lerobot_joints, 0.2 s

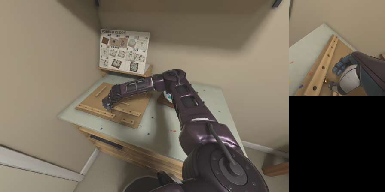R joints 87 40 -105 98 57 -43 47, 566 -80 51, 3 2 -100, 89 46 4, 21, tips 12 23 104, 20 56 105, 5 56 105, -8 34 55, -18 33 50. Torso joints 606. Base. Head -34 44. Camera 120 -48 532, 60 -40 -69, -56 -83 0
{"j1.pos": 87.5, "j2.pos": 39.6, "j3.pos": -104.6, "j4.pos": 97.6, "j5.pos": 57.0, "j6.pos": -43.1, "j7.pos": 47.3, "grip.pos": 26, "thumb_x.pos": 12.2, "thumb_y.pos": 22.7, "thumb_z.pos": 104.0, "index_x.pos": 19.7, "index_y.pos": 56.0, "index_z.pos": 105.0, "middle_x.pos": 5.1, "middle_y.pos": 56.3, "middle_z.pos": 105.1, "ring_x.pos": -7.9, "ring_y.pos": 34.2, "ring_z.pos": 55.1, "little_x.pos": -17.9, "little_y.pos": 32.9, "little_z.pos": 49.7, "t1.pos": 606.3, "forward.pos": 0.0, "left.pos": 0.0, "turn_left.pos": 0.0, "pan.pos": -33.9, "tilt.pos": 43.6}

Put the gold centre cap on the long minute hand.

{"j1.pos": 87.3, "j2.pos": 39.6, "j3.pos": -104.6, "j4.pos": 97.5, "j5.pos": 56.9, "j6.pos": -43.0, "j7.pos": 47.2, "grip.pos": 26, "thumb_x.pos": 12.1, "thumb_y.pos": 22.5, "thumb_z.pos": 104.0, "index_x.pos": 19.2, "index_y.pos": 55.4, "index_z.pos": 105.0, "middle_x.pos": 5.0, "middle_y.pos": 56.1, "middle_z.pos": 105.1, "ring_x.pos": -7.9, "ring_y.pos": 34.2, "ring_z.pos": 55.5, "little_x.pos": -17.1, "little_y.pos": 32.9, "little_z.pos": 49.9, "t1.pos": 606.3, "forward.pos": -0.1, "left.pos": -0.2, "turn_left.pos": 0.0, "pan.pos": -33.8, "tilt.pos": 43.6}
